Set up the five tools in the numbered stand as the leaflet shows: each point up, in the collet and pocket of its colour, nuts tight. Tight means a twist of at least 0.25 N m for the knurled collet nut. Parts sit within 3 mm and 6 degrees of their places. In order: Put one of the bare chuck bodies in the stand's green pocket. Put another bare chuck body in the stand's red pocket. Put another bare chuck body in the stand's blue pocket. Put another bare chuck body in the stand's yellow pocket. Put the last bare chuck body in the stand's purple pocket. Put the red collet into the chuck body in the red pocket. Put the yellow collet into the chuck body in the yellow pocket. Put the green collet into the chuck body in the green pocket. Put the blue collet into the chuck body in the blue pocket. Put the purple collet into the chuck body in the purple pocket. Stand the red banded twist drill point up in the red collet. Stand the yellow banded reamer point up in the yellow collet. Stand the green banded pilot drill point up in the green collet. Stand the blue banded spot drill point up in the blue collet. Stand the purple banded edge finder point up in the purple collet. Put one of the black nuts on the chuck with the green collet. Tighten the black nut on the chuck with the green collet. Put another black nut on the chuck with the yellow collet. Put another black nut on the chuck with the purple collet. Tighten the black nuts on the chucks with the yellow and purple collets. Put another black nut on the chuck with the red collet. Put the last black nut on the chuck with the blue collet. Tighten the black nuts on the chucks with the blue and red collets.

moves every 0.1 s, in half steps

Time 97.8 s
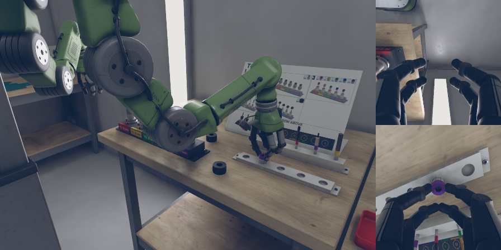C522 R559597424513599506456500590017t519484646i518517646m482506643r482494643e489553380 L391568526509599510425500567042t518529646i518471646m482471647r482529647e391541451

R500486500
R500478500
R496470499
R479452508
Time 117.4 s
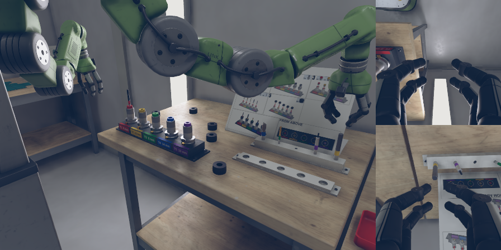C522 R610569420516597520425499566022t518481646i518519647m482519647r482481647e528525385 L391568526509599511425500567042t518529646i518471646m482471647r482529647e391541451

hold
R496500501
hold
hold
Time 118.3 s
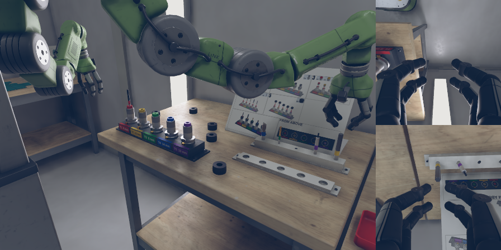C522 R611571420517597520425500566022t518481646i518519647m482519647r482481647e528526385 L391568526509599510425500567042t518529646i518471646m482471647r482529647e391541451

hold
R496516499
R496536499
R496548499
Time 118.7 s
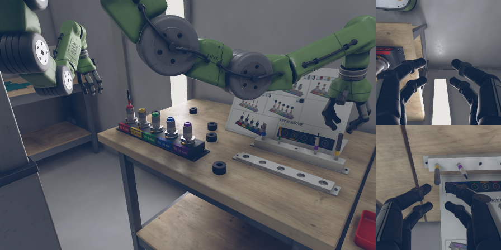C522 R610575420517597519425500566022t518481646i518519647m482519647r482481647e527527384 L391568526509599510425500567042t518529646i518471646m482471647r482529647e391541451

R498548499
R499546497
R499538497t500502500i500497500m500497500r500503500
R499522497t500504500i500495500m500495500r500505500
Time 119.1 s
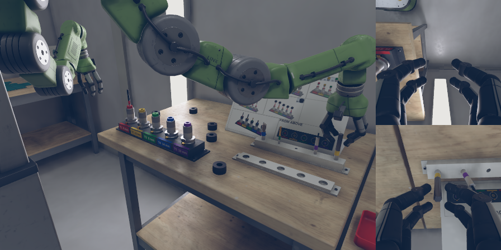C522 R610584420517597519425499566021t518481646i518518647m482518647r482482647e527530384 L391568526509599510425500567042t518529646i518471646m482471647r482529647e391541451

R498510499t500504500i500495500m500495500r500505500
Rt500504500i500495500m500494500r500506500
Rt500504500i500495500m500494500r500506500
Rt500504500i500495500m500494500r500506500
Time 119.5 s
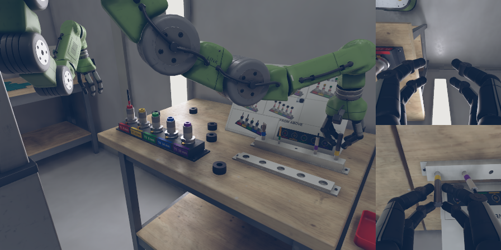C522 R610586420517597520425500566011t518486646i518513647m482512647r482488647e526530384 L391568526509599510425500567042t518529646i518471646m482471647r482529647e391541451

Rt500499500i500499500m500494500r500506500
Rt500499500m500494500r500506500
Rt500506497i500490496m500493496r500507496
Rt500513495i500482492m500486492r500514492
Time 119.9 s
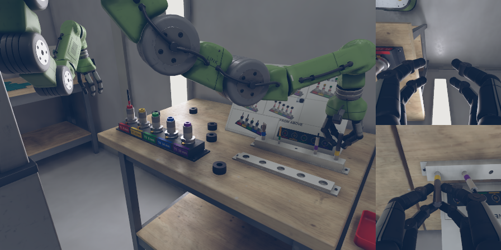C522 R610586420517597520425500566008t518487646i518511647m482506646r482494646e526530384 L391568526509599510425500567042t518529646i518471646m482471647r482529647e391541451

Rt500517493i500477489m500481488r500519488
hold
Ri500478489
Rt500514494
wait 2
R497496497
hold
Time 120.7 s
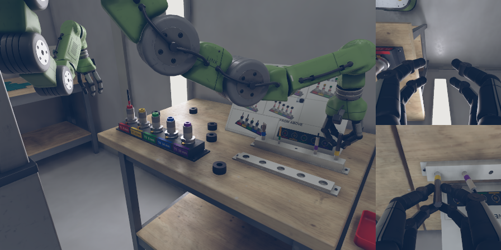C522 R610586419517597520425500566007t518488646i518510647m482505645r482495645e526530384 L391568526509599510425500567042t518529646i518471646m482471647r482529647e391541451

hold
hold
R498482499
R498468499
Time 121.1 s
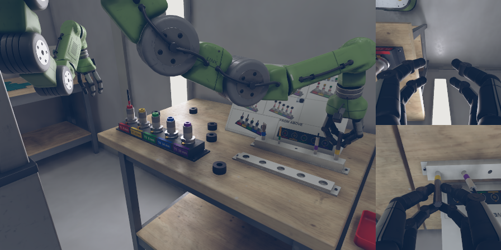C522 R610583419517597520425500566007t518488646i518510647m482505645r482495645e526530384 L391568526509599510425500567042t518529646i518471646m482471647r482529647e391541451

R498458499
R494454500
R475442505
R449440509
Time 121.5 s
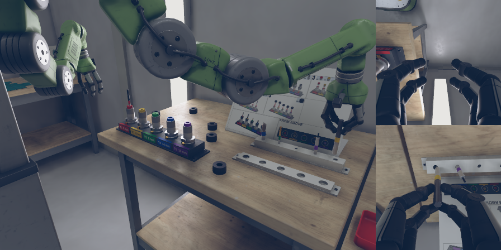C522 R607573420517596520425500566007t518488646i518510647m482505645r482495645e526529384 L391568526509599510425500567042t518529646i518471646m482471647r482529647e391541451

R420452515
R400468519
R390480523
R390486525
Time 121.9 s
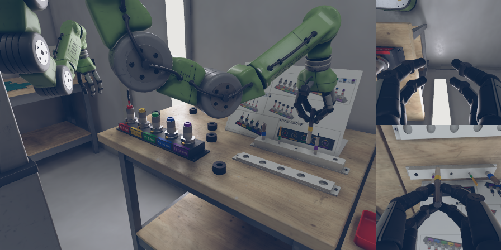C522 R587567424518596520425500567007t518488646i518510647m482505645r482495645e513536384 L391568526509599510425500567042t518529646i518471646m482471647r482529647e391541451

R389490526
R391490529
R391490533
R393490536
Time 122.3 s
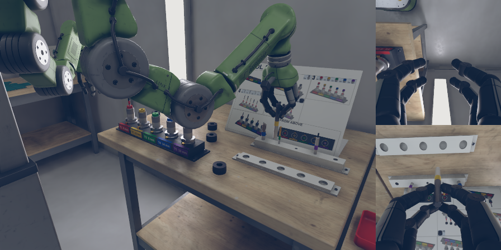C522 R564564431518596520425500567007t518488646i518510647m482505645r482495645e498542384 L391568526509599510425500567042t518529646i518471646m482471647r482529647e391541451

R393488540
R395488543
R395490547
R399490550
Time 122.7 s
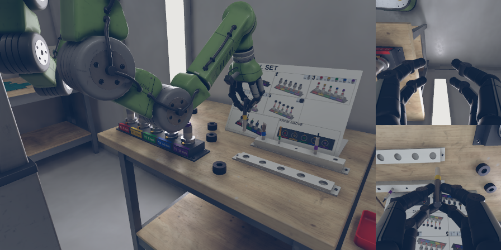C522 R543562441518596520425500567007t518488646i518510647m482505645r482495645e486544383 L391568526509599510425500567042t518529646i518471646m482471647r482529647e391541451

R402490553
R402488553
R401488555
R403488556
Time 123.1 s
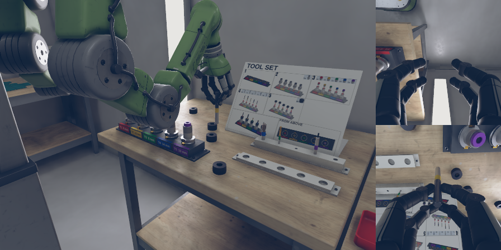C522 R522560452518596519425501567007t518488646i518510647m482505645r482495645e479543385 L391568526509599510425500567042t518529646i518471646m482471647r482529647e391541451

R403490556
R403488556
R405486556
R406486555
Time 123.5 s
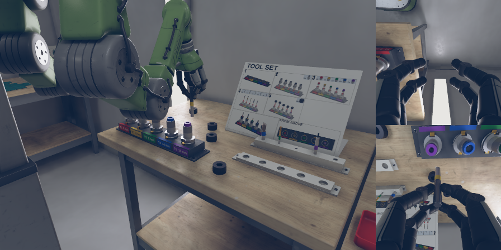C522 R502557465518597519425501567007t518488646i518510647m482505645r482495645e474541391 L391568526509599510425500567042t518529646i518471646m482471647r482529647e391541451

R406488555
R404488554
R406486555
R406486555
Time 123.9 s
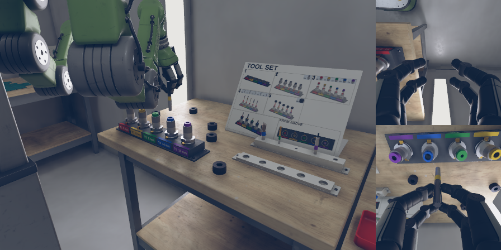C522 R482555477518597519425501567007t518488646i518510647m482505645r482495645e469537400 L391568526509599510425500567042t518529646i518471646m482471647r482529647e391541451

R406486555
R406488555
R406490553
R411494550
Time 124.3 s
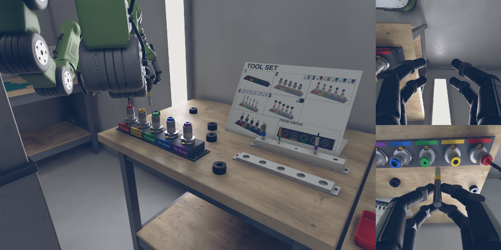C522 R461553489518597519425501567007t518488646i518510647m482505645r482495645e461533411 L391568526509599510425500567042t518529646i518471646m482471647r482529647e391541451

R432508538
R457522522
R482518509
hold
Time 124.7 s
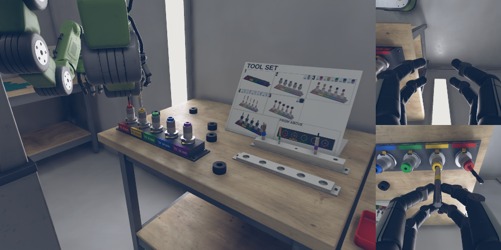C522 R453557494518597519425500566007t518488646i518510647m482505645r482495645e456534416 L391568526509599510425500567042t518529646i518471646m482471647r482529647e391541451

hold
hold
hold
hold
